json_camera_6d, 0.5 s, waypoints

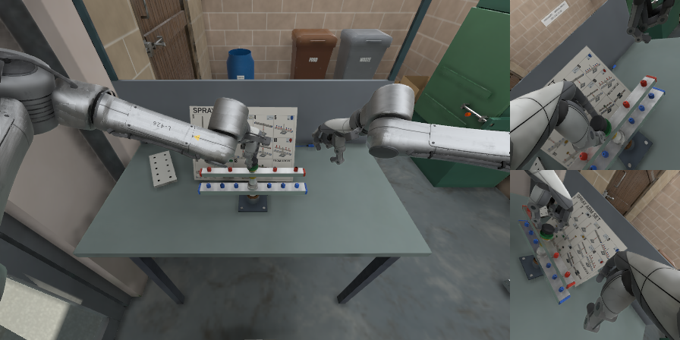R 214 -46 637, 0 71 71, -47 -63 62, 28, tips 15 20 122, 17 82 123, 6 47 80, -11 43 71. L -8 -34 666, 0 71 70, -31 67 -68, 17, tips 15 -26 134, 16 -71 135, 7 -48 68, -11 -46 60. Base. Head -1 45. Camera 661, 0 -71 -71
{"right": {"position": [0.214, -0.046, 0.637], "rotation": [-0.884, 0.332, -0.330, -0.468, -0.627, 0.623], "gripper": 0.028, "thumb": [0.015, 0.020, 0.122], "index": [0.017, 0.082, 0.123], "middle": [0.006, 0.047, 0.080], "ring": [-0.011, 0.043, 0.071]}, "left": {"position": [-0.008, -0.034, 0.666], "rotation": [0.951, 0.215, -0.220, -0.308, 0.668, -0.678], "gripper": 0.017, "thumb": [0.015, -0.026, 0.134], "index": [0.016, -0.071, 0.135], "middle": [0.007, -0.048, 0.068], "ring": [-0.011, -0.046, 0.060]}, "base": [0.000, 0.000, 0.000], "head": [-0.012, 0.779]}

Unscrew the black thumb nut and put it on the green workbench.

{"right": {"position": [0.215, -0.045, 0.638], "rotation": [-0.889, 0.322, -0.325, -0.457, -0.628, 0.630], "gripper": 0.029, "thumb": [0.014, 0.019, 0.123], "index": [0.016, 0.082, 0.124], "middle": [0.006, 0.047, 0.080], "ring": [-0.011, 0.044, 0.072]}, "left": {"position": [-0.008, -0.035, 0.666], "rotation": [0.817, -0.402, 0.413, 0.576, 0.576, -0.580], "gripper": 0.002, "thumb": [0.016, -0.043, 0.130], "index": [0.019, -0.054, 0.130], "middle": [0.007, -0.047, 0.069], "ring": [-0.011, -0.046, 0.060]}, "base": [0.000, 0.000, 0.001], "head": [-0.012, 0.778]}
